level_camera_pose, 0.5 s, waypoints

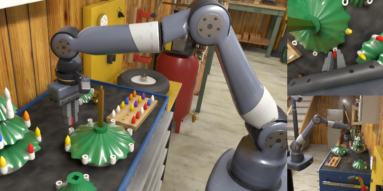R -168 438 664, 0 100 0, -56 0 -83, 12. Base. Camera 529, 4 46 89, 100 -9 0
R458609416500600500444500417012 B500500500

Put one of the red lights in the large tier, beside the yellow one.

R458613416500600500445500417008
